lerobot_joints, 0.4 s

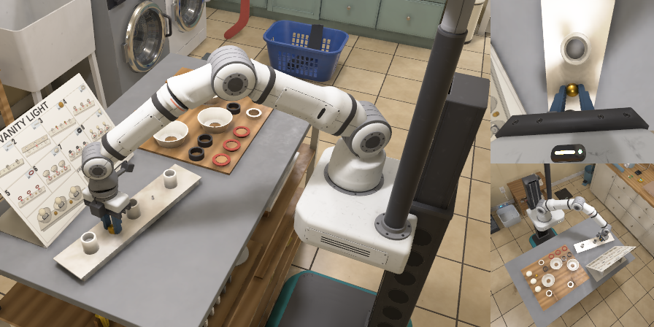R joints -36 55 73 0 52 130, 595 393 43, 0 0 -100, -100 6 0, 23. Torso joints 552. Base. Camera -62 1081 1015, 29 -71 -64, -92 -40 2
{"j1.pos": -36.4, "j2.pos": 54.7, "j3.pos": 72.9, "j4.pos": -0.2, "j5.pos": 52.5, "j6.pos": 130.0, "grip.pos": 21, "t1.pos": 552.1, "forward.pos": 0.0, "left.pos": 0.0, "turn_left.pos": 0.0}

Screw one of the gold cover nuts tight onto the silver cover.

{"j1.pos": -36.3, "j2.pos": 54.8, "j3.pos": 72.8, "j4.pos": -0.1, "j5.pos": 52.6, "j6.pos": 165.6, "grip.pos": 11, "t1.pos": 552.0, "forward.pos": 0.1, "left.pos": 0.0, "turn_left.pos": 0.0}
